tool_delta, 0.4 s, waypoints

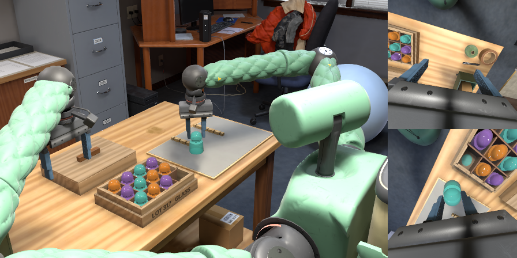R -3 700 1411, 0 100 0, -99 0 -13, 40. L -320 557 967, 0 100 0, -58 0 -81, 110. Base. Camera 883, -1 43 90, 100 2 0

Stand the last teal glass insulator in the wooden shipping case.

R561568515500500500490 L500502500500500500500 B500500500
